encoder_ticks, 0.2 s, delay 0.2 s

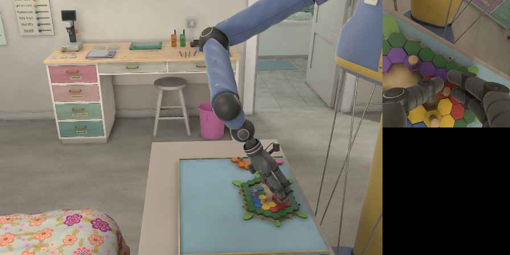R joints 56 33 -93 106 -69 -3 62, 439 -18 57, -44 28 -85, -1 95 32, 8, tips 0 -16 176, 15 10 177, -15 20 178. Torso joints 869. Camera 1095 912 833, -31 -85 -43, -94 35 -1
2680,2425,988,3249,1261,2016,2753,8,0,-16,176,15,10,177,-15,20,178,869

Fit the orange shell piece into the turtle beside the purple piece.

2681,2425,989,3249,1260,2017,2754,23,0,-24,176,15,21,177,-15,22,178,869
